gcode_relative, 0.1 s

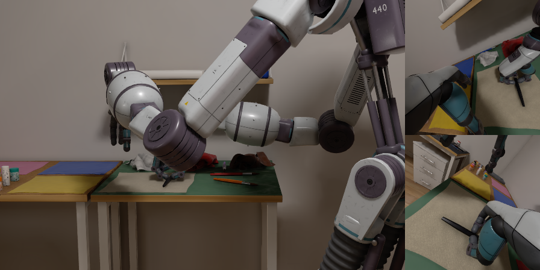R 679 69 768, 1 0 -100, 82 57 0, 1, tips 24 42 133, 27 70 135, 8 56 78. L 706 245 913, 1 0 -100, -89 46 -1, 119, tips 21 13 152, 30 -130 154, 6 -130 154. Base. Camera -784 1398 1202, 69 -71 -14, -72 -70 -1

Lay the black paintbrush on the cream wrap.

T1 G91 G1 X0.0 Y0.0 Z0.0 A0.2 B0.2 C-0.3 S0.0
